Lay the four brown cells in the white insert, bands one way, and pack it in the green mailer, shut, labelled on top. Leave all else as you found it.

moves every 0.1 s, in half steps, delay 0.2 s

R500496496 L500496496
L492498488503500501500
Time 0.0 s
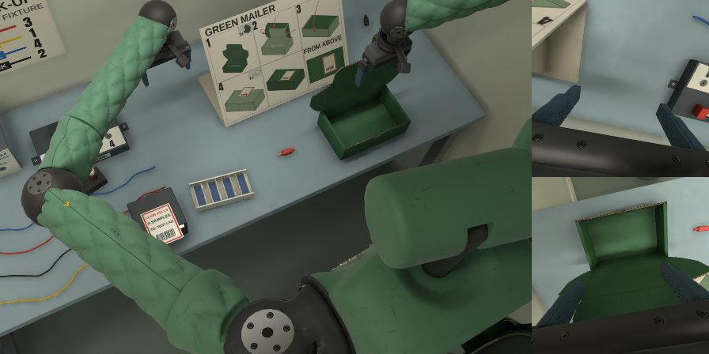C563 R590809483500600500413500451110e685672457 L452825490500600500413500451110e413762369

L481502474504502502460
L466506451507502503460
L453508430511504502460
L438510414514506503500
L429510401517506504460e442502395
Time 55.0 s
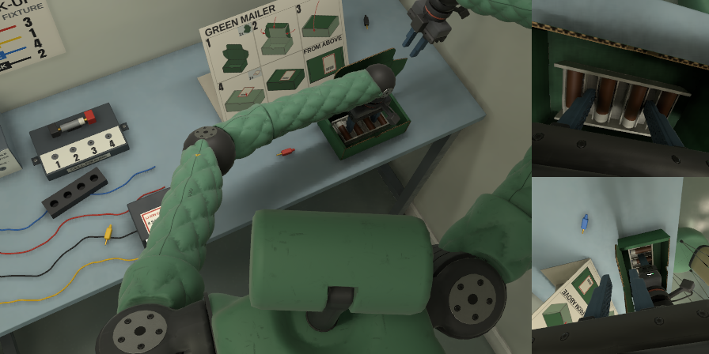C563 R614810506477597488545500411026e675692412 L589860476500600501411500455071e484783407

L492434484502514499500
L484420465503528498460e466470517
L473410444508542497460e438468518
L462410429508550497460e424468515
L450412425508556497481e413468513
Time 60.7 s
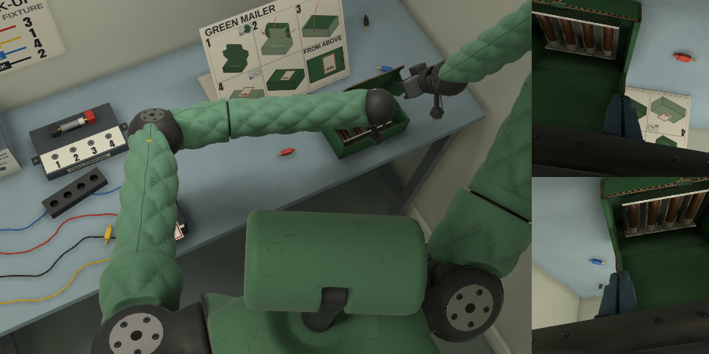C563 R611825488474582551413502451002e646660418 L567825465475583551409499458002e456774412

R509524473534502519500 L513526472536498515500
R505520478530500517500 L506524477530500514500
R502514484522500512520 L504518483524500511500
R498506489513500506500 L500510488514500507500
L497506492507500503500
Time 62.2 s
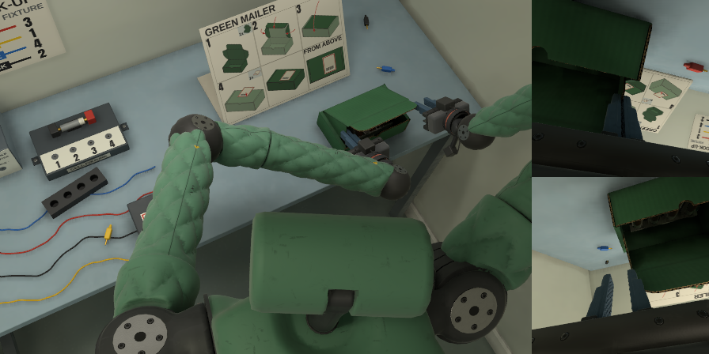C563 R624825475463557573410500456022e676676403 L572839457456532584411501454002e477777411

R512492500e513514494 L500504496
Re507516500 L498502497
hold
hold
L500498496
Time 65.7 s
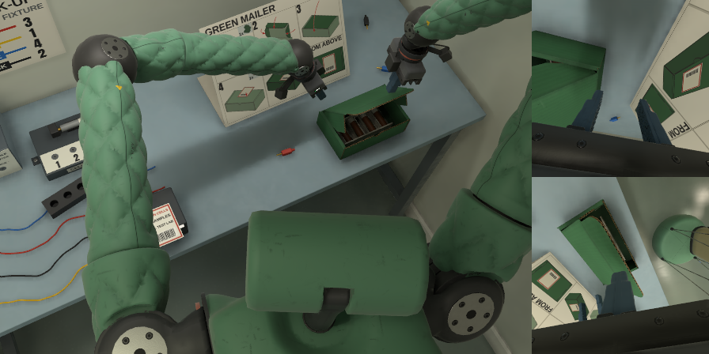C563 R595802469492599489526491404000e639643409 L555834489537590521453499588050e438723418

R486528497494478487500e497564547
R494520490497488492500e500550533
Re498534523
R498498497
hold
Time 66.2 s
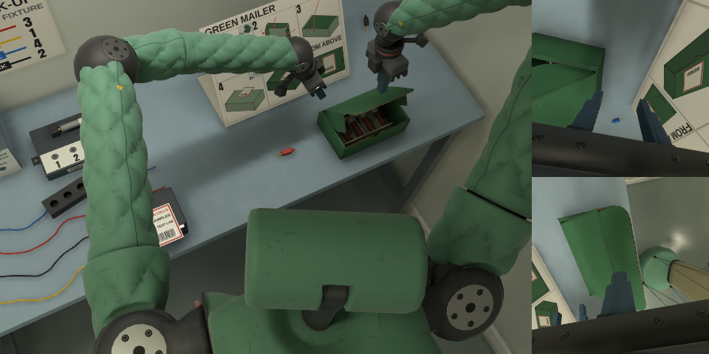C563 R592808471510598481545479413000e638654418 L555834489537591519455500589050e438725418

hold
hold
hold
R499498498 L497496499
hold
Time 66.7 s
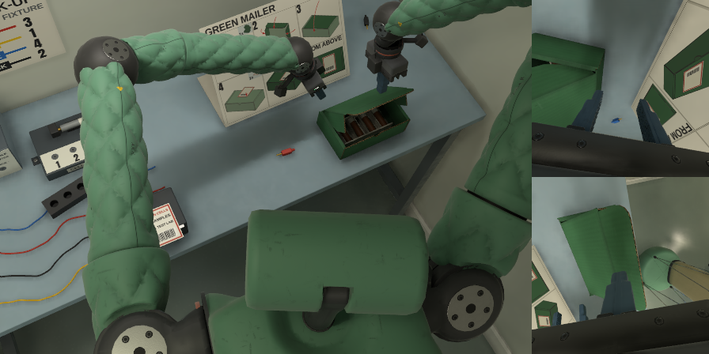C563 R592808472510598481545479413000e637655419 L555834489537591519455500589050e438725418

L498496497
hold
hold
R502500492501496502500e514526510
R506508484502492503500e530534507 L502498499
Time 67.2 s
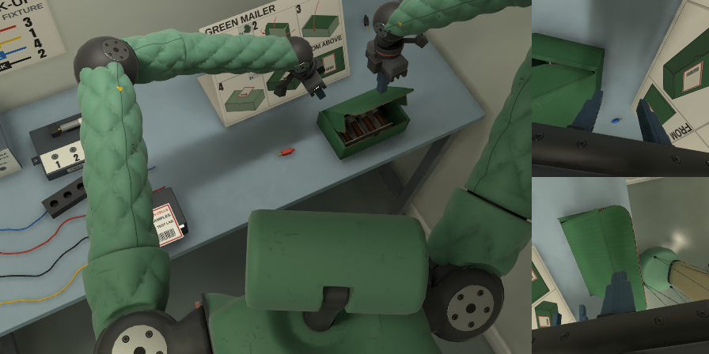C563 R592808472509598482545479413000e637655419 L555834489537591519455500589050e438725418

R515518471505490504500e550544501 L515504505
R520530461508490505500e566554496 L531510511
R525544453510490508500e586574490 L544514517
R528560447513490509500e586580490 L549518521
R527570449513492509500e555568500 L549518521
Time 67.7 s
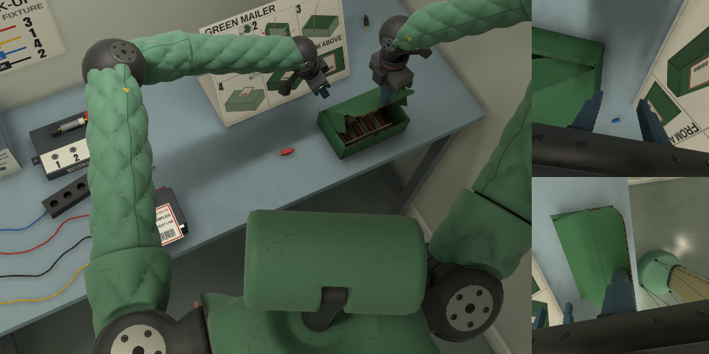C563 R595814466507599486552484416000e648660416 L559836492537591519455500589050e442727419

R523574454512490507500e520552513 L547518522
R515572464512490504500e502546522 L544520520500498500500
R510570472512490504500e497548525 L542520518
R507560481510494505500e496546527 L535522511
R505548485508498505500e496544524 L527524502502500499500
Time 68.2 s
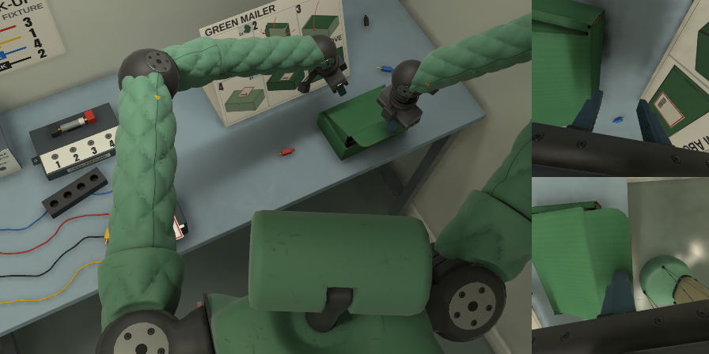C563 R602833455501600497559497420000e661672415 L572842498537591519454500589050e456736420

R502536489505500504500e492538522 L517524496
R500528493507500503500e493534519 L512524492
R499526498513500506500 L505512492
R497528502521500510500 L500500496
R495528503529500515500e571580473
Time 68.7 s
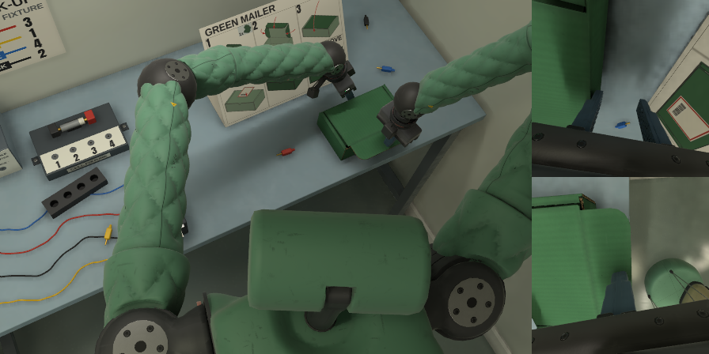C563 R603844453497600504561505421000e660679418 L578849499538591519454500589050e464742420

R492526505535500518500e589596457
R491524508536502519500e591610446
R491520513534502519500e564590459
R490512514526500514500e521550489
R486508516521498510500e488516518
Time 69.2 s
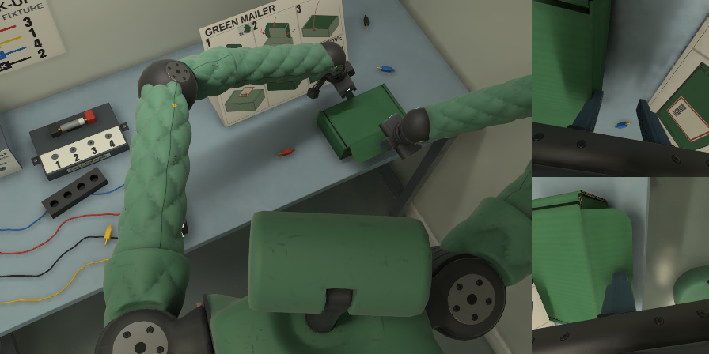C563 R602850456484593532557535426000e682699406 L578849499537591520454500589049e464743420

R488500515513498506500e481502522
R489490512507500503500e490504511
R492478510e502504499
R495466508e507496493
R495456508e508492490
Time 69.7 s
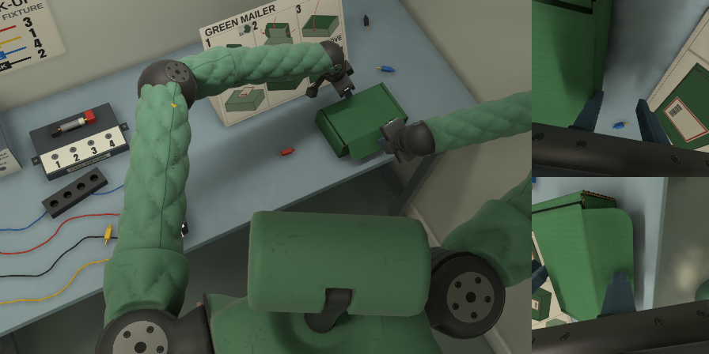C563 R600851458478587544554549432000e687705403 L577849500537591520454499589048e464743420

R494454509e512496485
R492456510e510500486
R491458513e506498491
R490466514e498494504
R490474514e494498509
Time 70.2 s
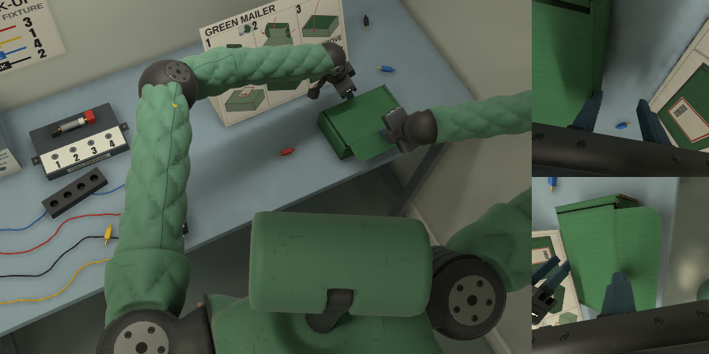C563 R599840461477587544554549432000e692704396 L578849499537591520454500589050e464743420

R492486510e490500514
R494498506e488504518
R497508499e487504520
R502518492e489512519
R504524488e493520514
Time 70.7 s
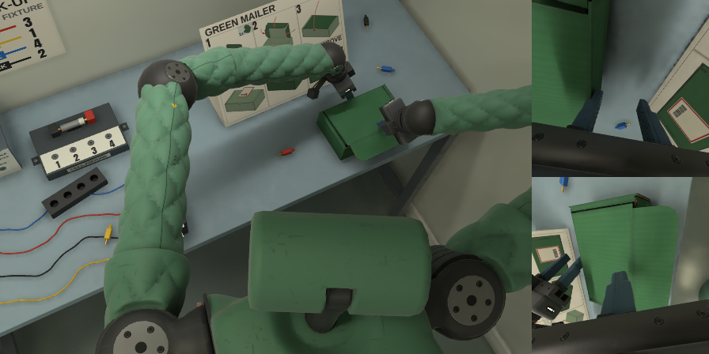C563 R597837464477587544554549432000e693704395 L578849499537591519454500589050e464743420

R504522488e493518514
R502518489e493514514
R502510492e489506516
R504500483e498502504
R510484475e506490491
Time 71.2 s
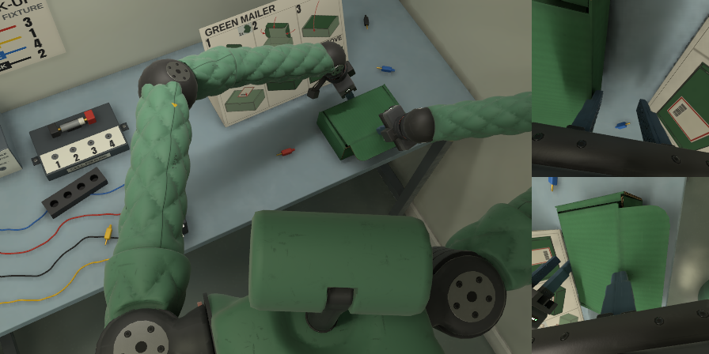C563 R598843462477587544554549432000e693708396 L578849499537591519454500589050e464743420

R507456481
R499430498497500499500
R485440524e462436534
R472464549496500498500e435440568
R474498548
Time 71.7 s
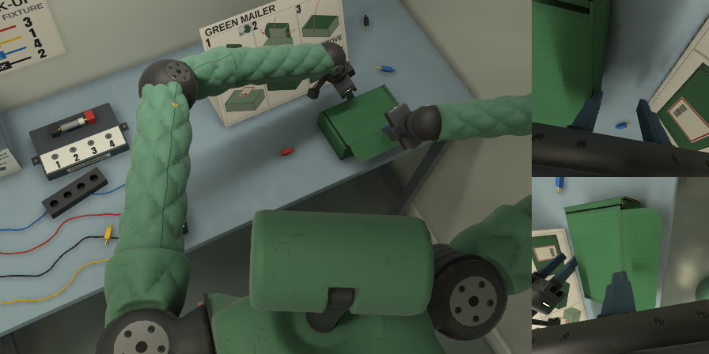C563 R599834460477587544554549432000e696704391 L578849499537591519454500589050e464743420

R482520528
R496534505499500498500
R503540491
R506538487
R502536489e486530523
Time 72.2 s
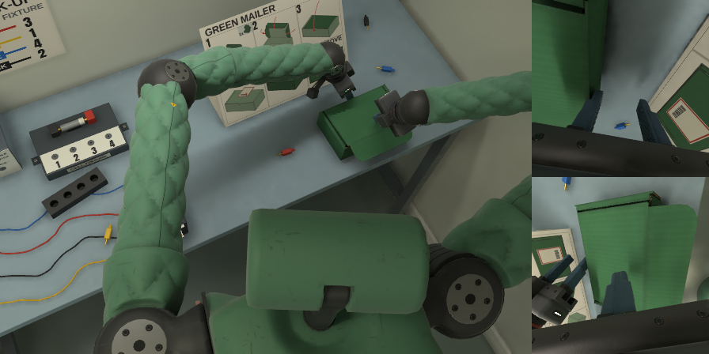C563 R595837468479588542555546431000e687699401 L578850499538591519454500589050e464743420

R498526494e476512530
R497520495e469498534
R498512497e473494529
Re479500523
hold
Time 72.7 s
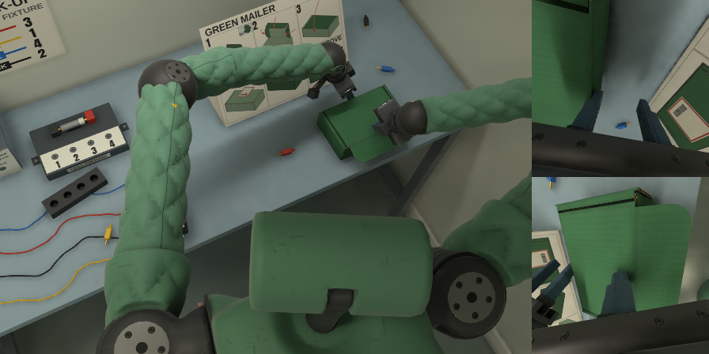C563 R596845467479588542555547431000e686704404 L578849499537591520454500589050e464743420

hold
R494486499
R492464503497498499500e490478506
R489436509e495466496
R492416505e496448491
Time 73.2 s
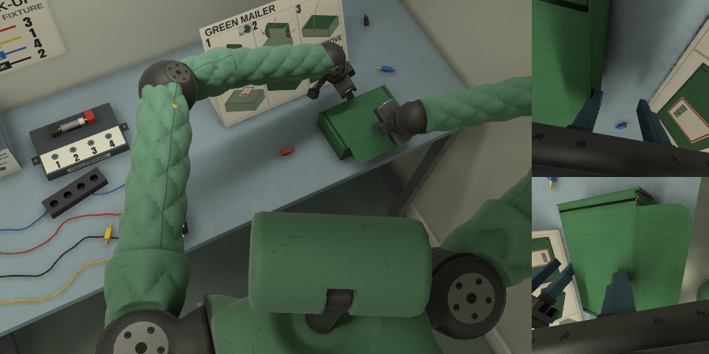C563 R595843467478588542555546431000e685703404 L578850499537591519454500589050e464743420

R506420480e509448473
R521430455e524458456
R525452446e528476456
R519464459e517482470
R509484477e501490494
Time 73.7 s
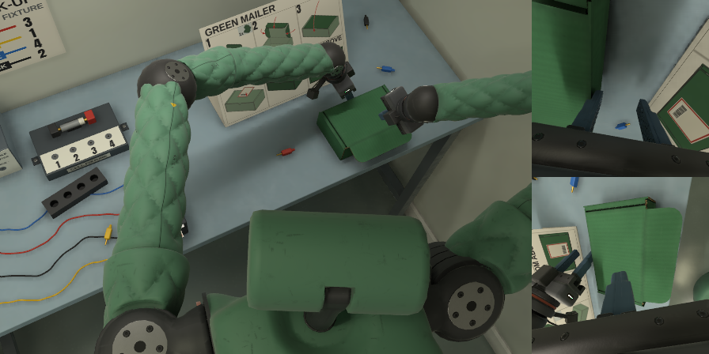C563 R597825463478588541556546431000e690693395 L578849499538591519454500589050e464743420

Re490494511
R497498499500500500500
hold
R500498493
R502510489
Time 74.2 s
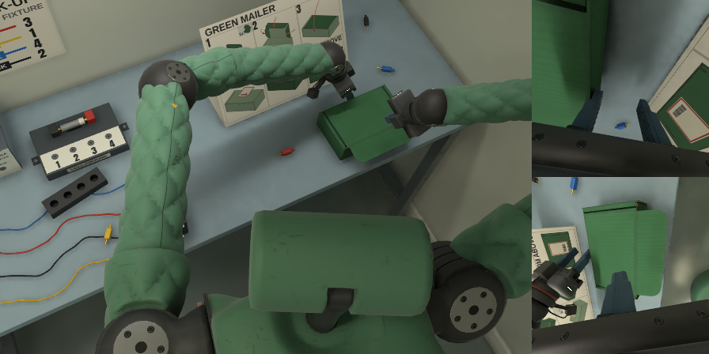C563 R599823460478589541556546431000e694691389 L578850499538591519454500589050e464743420

R506528484503500501500e499530513
R509550477504502502500e509554506
R512566474506502501500e514570503
R513568475e507568507
R509562480503500501500e500554514
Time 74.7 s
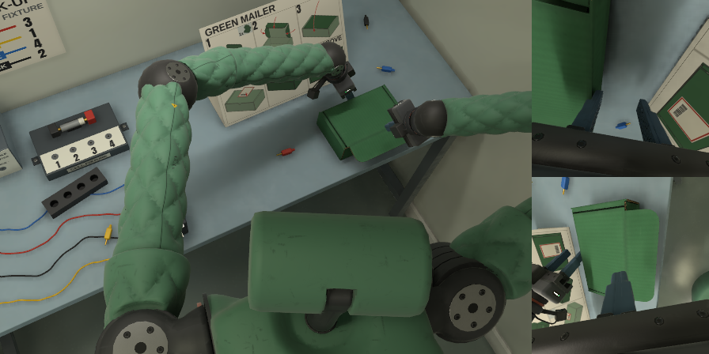C563 R601831456477588543555548431000e697698387 L578849499537591520454500589050e464743420

R503550486e492536522 L498496497
R501538490e486526526
R500526496e480508532
R497520499e476498537
R495516503e466486548
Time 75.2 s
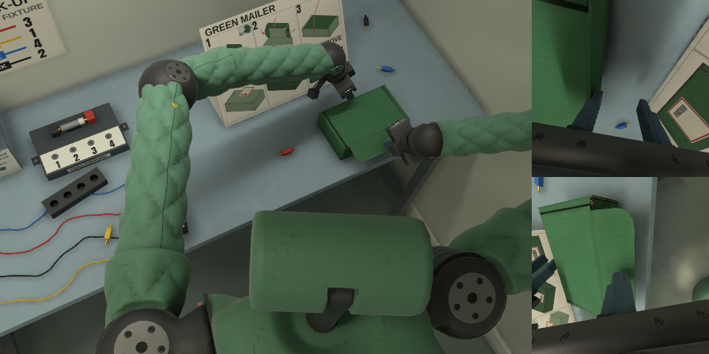C563 R603846453477587544555549432000e699711388 L578849499537591519454500589050e464743420

R496518505e461484551
R495516508e452476559
R494514509e451480557
R493506512e454482551
R493506512e458486546
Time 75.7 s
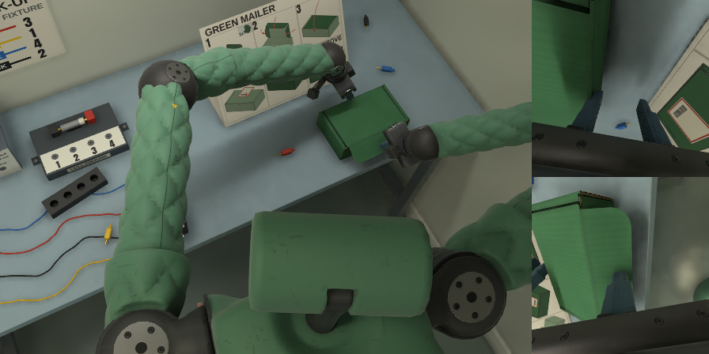C563 R602851455477587544554549432000e692708397 L578849499537591520454500589049e464743420

R493502514e464490540
R493500514e471494533
R493496514e479500523
R491494513e485506517
R492494510503500501500e488506515
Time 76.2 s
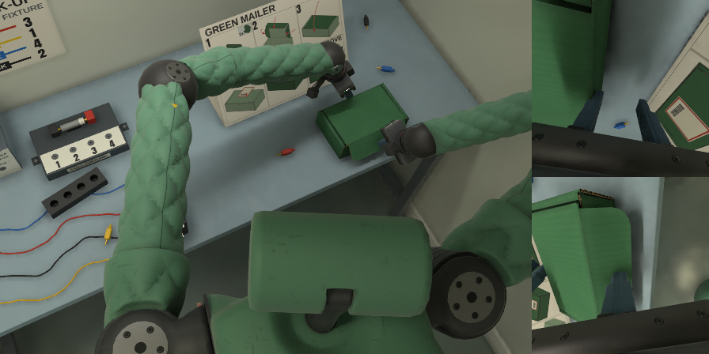C563 R601852457477587544555549432000e686704404 L577849500537591520454499589048e464743420

hold
hold
hold
R496488505e496506505
R494482506e502508499
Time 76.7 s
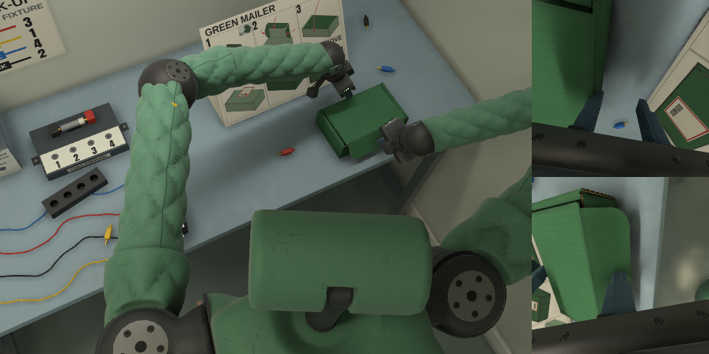C563 R600852458478587544555548432000e685704405 L577849500537591520454499589048e464742420

R494474506e502504496
R494470506e501500497
R494468509e500494500
R492468510e500496500
R492470510e500498500
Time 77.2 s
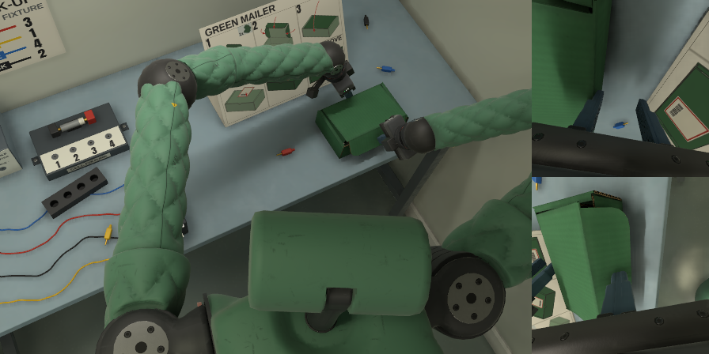C563 R600847459478587544554549432000e687703402 L577849500537591520454499589048e464743420

R494472509e498498501
R493472512e498498501
R493474512e498502501
R493476512e498500504
R491472513e496500505
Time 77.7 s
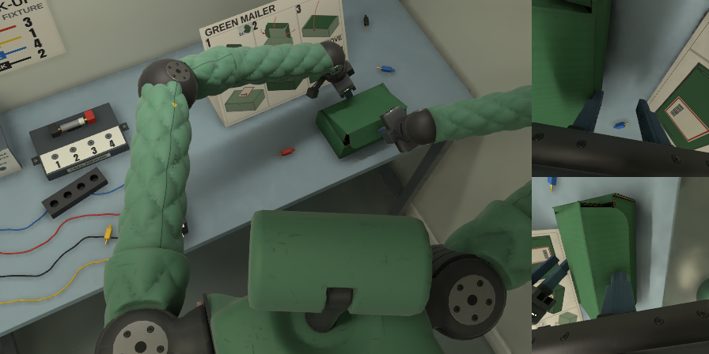C563 R598841461477587544554549432000e689701399 L577849499537591520454499589048e464742420

R491476513e494498509
R492482510e494504509
R494488506e494506509
hold
hold
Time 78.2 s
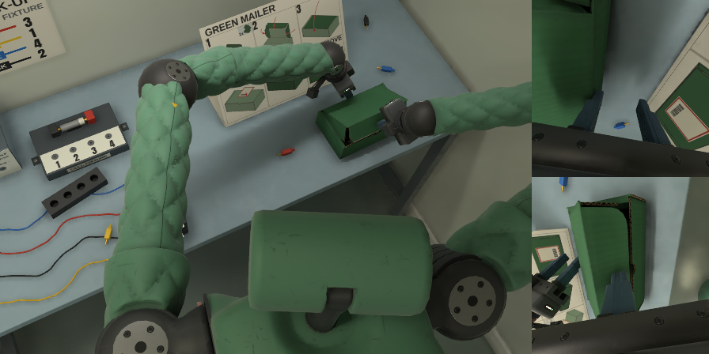C563 R597836463477587544554549432000e691700397 L577849499537591520454499589048e464743420

hold
R496500505
R494502506
R496506505
R497510502
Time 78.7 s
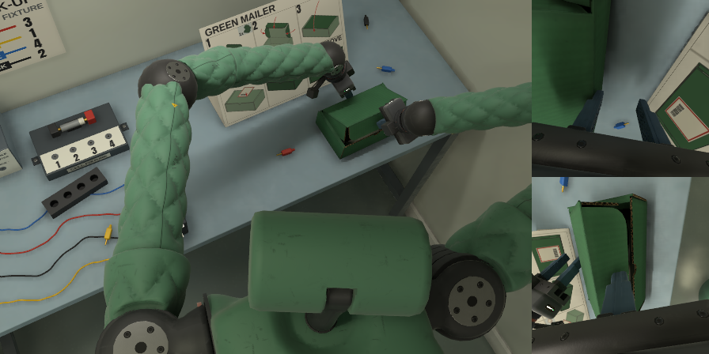C563 R597837464477587544554549432000e691701397 L577849499537591520454499589048e464743420

R499514498
R501516497
R500516496
R500514496
R500516493
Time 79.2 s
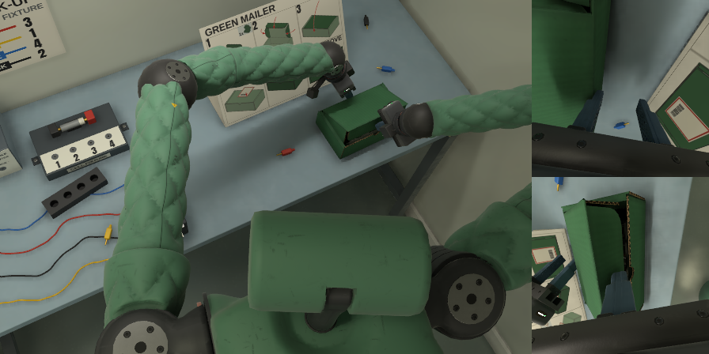C563 R597840464477587544554549432000e691704398 L577849499537591520454499589048e464743420

R502512492e488506518
R508502478e498502504
R511486469e512496485
R511456476499500498500
R502432496497500499500
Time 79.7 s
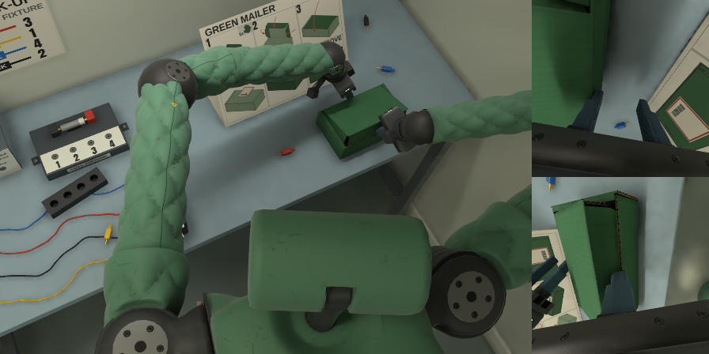C563 R598843461477587545554549432000e692707397 L578849499537591520454500589050e464743420

R485438524496500498500
R473464543496500498500e438440563
R470482550
R475494540497500499500
R490498521499500498500
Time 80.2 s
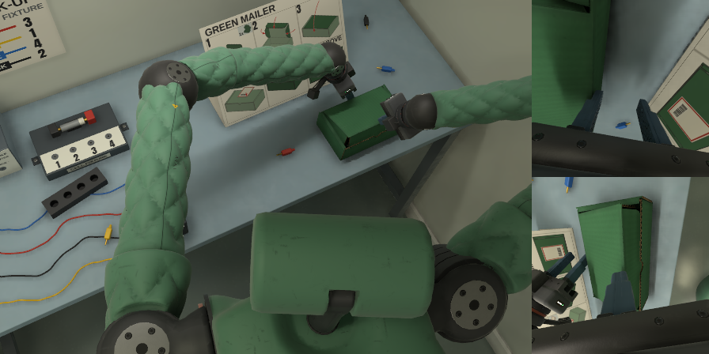C563 R596832465478588543555547431000e689696397 L578849499537591520454500589050e464743420

hold
R501494494
hold
hold
hold
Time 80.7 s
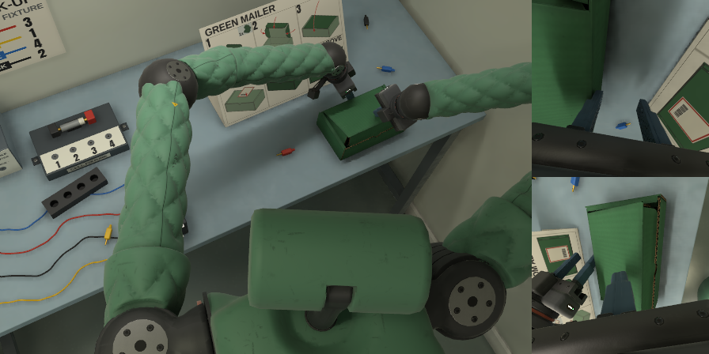C563 R594832470478588542555546431000e684693402 L578849499537591519454500589050e464743420

R499516491
R502532484
R505542482e491534520
R506542484e488532522
R504538488e486530523
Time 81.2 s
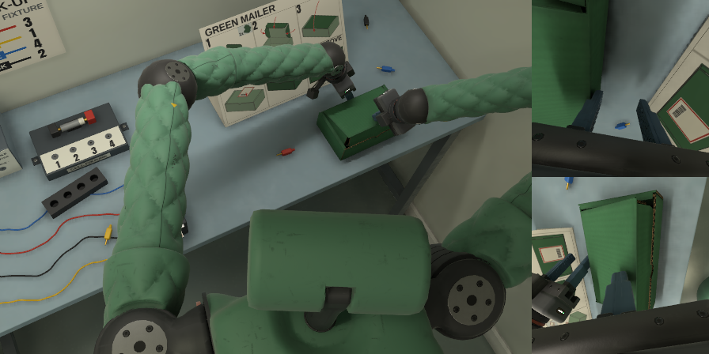C563 R594836468479588542555546431000e685696403 L578849499538591519454500589050e464743420

R501534490e488526522
R498526494e480518525
R498518494e477504527
R500508496e479496523
Re481500519
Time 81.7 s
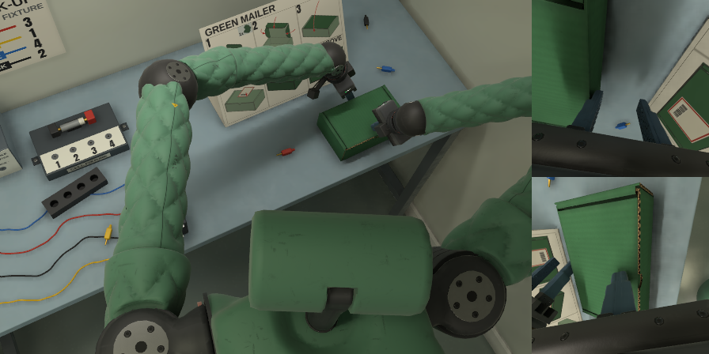C563 R595846467479588542555546431000e684703405 L578850499537591519454500589050e464743420

hold
hold
R498478501497500499500e489488509 L496476500
R498460504493500497500e487468509 L490460499503500501500
R503450512484504494500e451432531 L481454489509502503500
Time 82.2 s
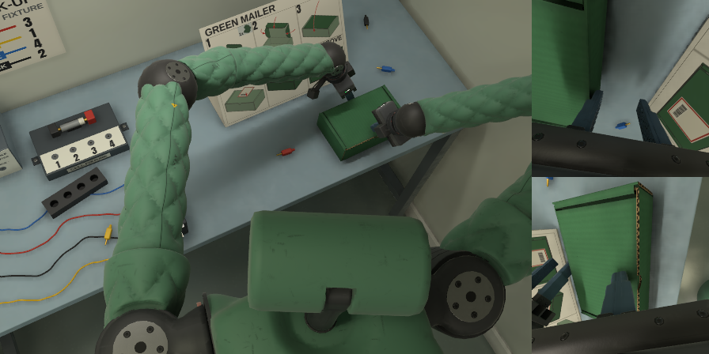C563 R595846467479588542555546431000e684703406 L578849499537591519454500589050e464743420

R511454517476508489500e419404552 L473464472515504505500
R515452524472510487500e398392559 L466466465518504505500
R517456522471512488500e391400556 L463470462516504506500
R521458529471512488500e414432544 L459476455516504506500
R521462532472510487500e460482526 L456480447516504506500
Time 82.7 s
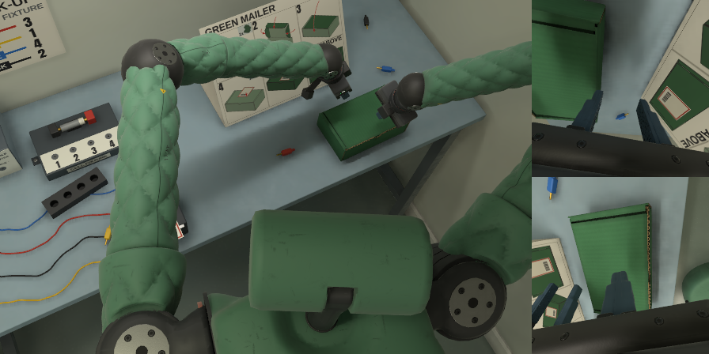C563 R598835471487596527554529421000e674686410 L572840494535589528456489589050e458729421

R524466530471510488500e491518515 L452484443516504506500
R523464528474510488500e497526514 L440484432519504507480
R519464526478508492500e492522517 L423486414522506508500e419494485
R509472518487504494500e489518516 L407486400524506508500e398512482
R500484507493502497500e489516516 L401490395525506510500e398522478
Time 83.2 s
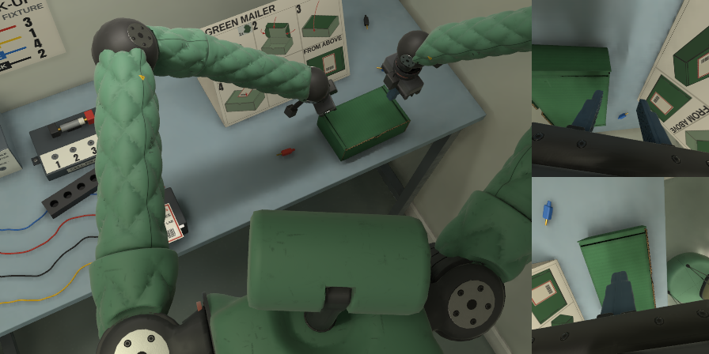C563 R604826480498600504548504412000e665677414 L559836480531586541461472588046e448714420

Re493518514 L404490395525506510500e406524475
R500496496 L407492396524506508500e411524472
L410496396523506509500e416528469
L408498398524506511500e419526467
L408500398525506510500e422528464
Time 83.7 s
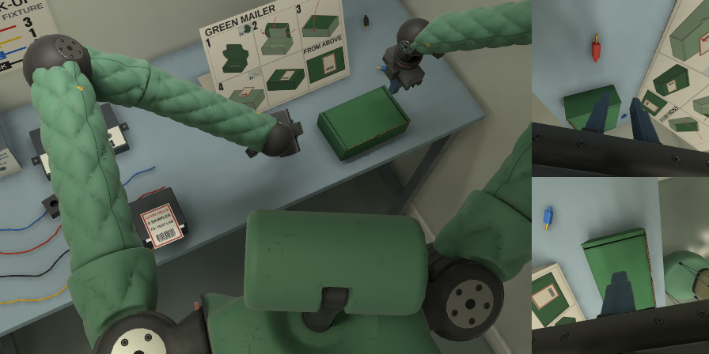C563 R604823482500600499547499412000e665677415 L534833453528576558468450581030e419717412

L405496397524504508500e419530459
Re490512514 L405500397523504509500e422534457
L405500397524506508500e425532453
L405502397525506510500e426532452
L405502397525506510500e428534447
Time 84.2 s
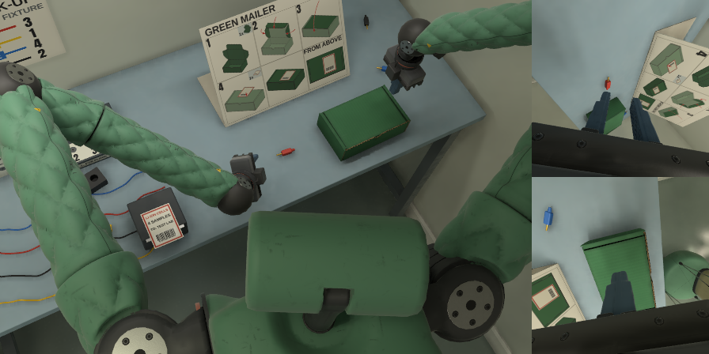C563 R604823482500600499547499411000e665678414 L510832426525564572477431569030e397724401

L412504404523504509500e434538445
L419502412523504509500e434536442
L425504417520504509500e418550420
L426504422522504508500e394568383
L426506422522504508500e383576352
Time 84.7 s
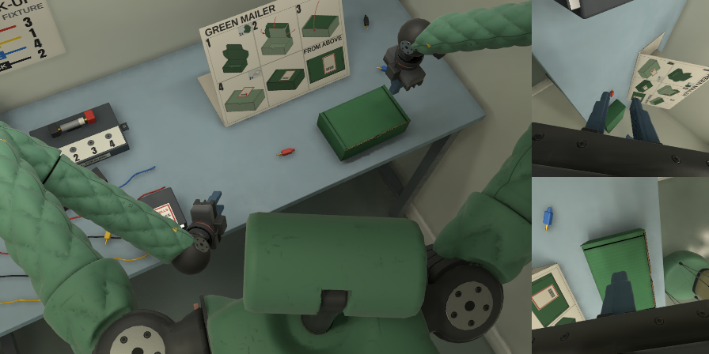C563 R605823482500600499546499411000e665678414 L488832401524550583486417554030e378733387

L424504423522504508500e388564334
L427506423522506508500e402548325
L426508422524506508500e413536316
R502498499 L429510427527506509500e429522322
L427514431530508509500e442516314
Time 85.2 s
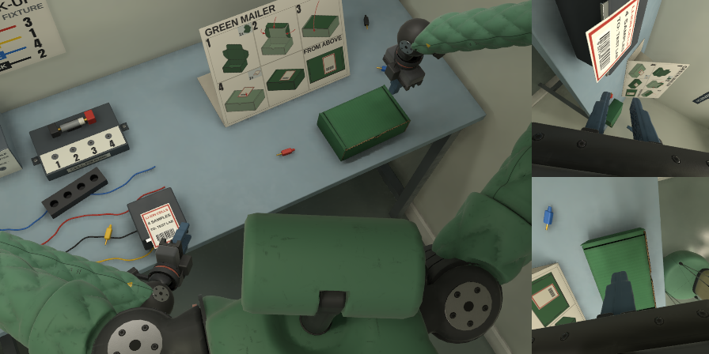C563 R604823482500600499547499411000e665678414 L469833381525535590494408538030e350751348

L443518451528508510500e462514353
L463520476524506508500e484518413
L482516495518504505500e498518463
hold
L500500500
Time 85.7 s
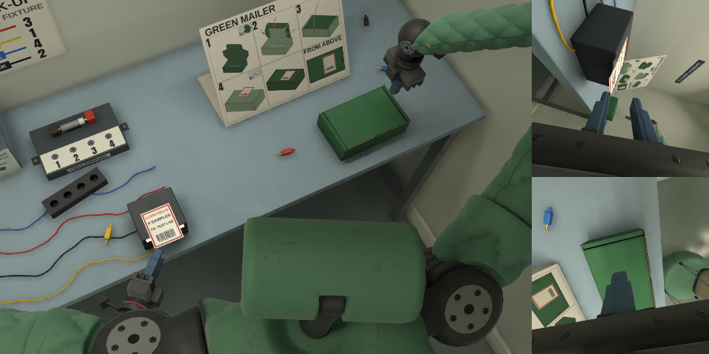C563 R604823481500600499546499411000e665679415 L455838369528515595503401515030e338756308

hold
hold
hold
hold
R504496495 L502498499
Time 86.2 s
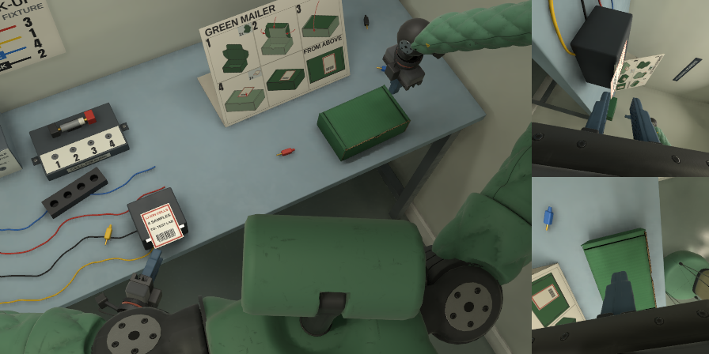C563 R604823482500600499547499412000e665679415 L455838369528514595503401513030e338757306

hold
hold
hold
L506510513501500502500e504514507
L510520530e508526509
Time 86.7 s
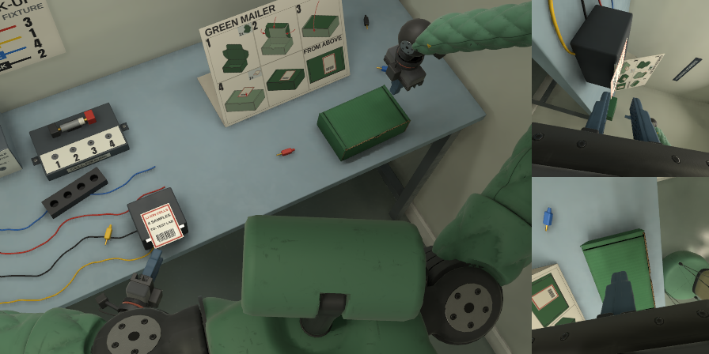C563 R605823482500600499547499411000e665678414 L455838369528514595503401514030e338758306

L510522538e511532510
L510518538e509528506
L509512532e507522503
L508504523500500500470e507516503
L506502513e506514501
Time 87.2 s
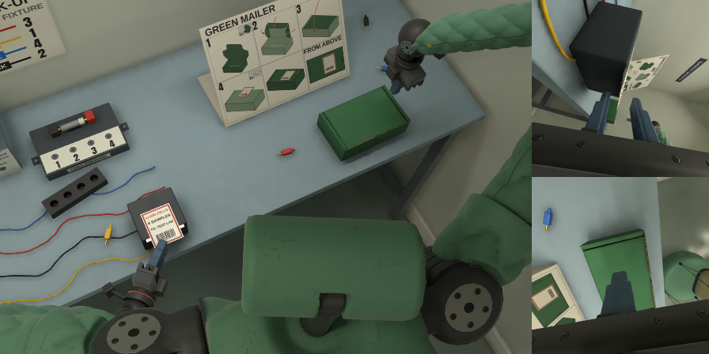C563 R605823482500600499547499411000e665678414 L457843378528514595504401513030e340764307

L503500508e503510498
L499498503e501504497
hold
L500502500
hold
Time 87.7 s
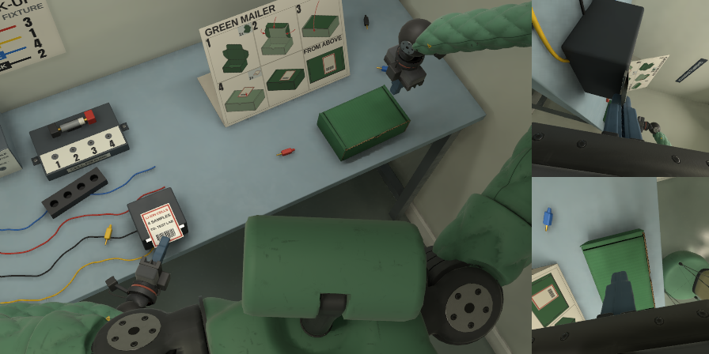C563 R605823481500600499547499411000e665678414 L458843381528513595503401512001e341767305

hold
hold
hold
L500486500e496494486
L500468500e491488468
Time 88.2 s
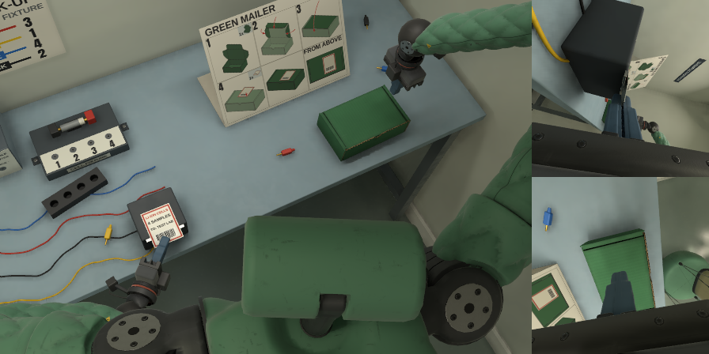C563 R605823482500600499547499411000e665679415 L458843381528512595503401512001e341767305

L500452500
L502444499
L512442504
L528446513498500501500
L556450531498500501500
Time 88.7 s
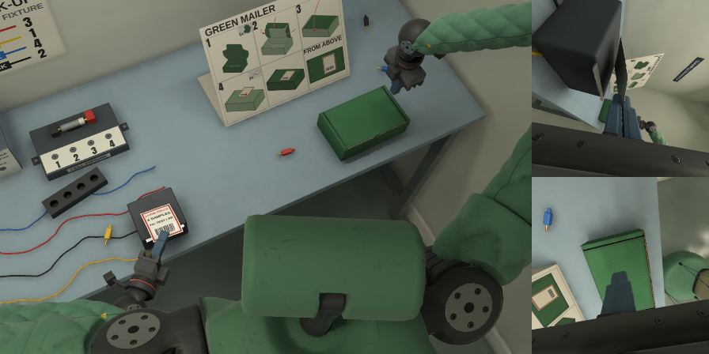C563 R605823482500600499546499411000e665678414 L459833382528514595504401513000e339764299

L577460546e528540596
L592470555e543554622
L597476559500498500500e556558631
L602480558498498501500e566560629
L601484557e571554621
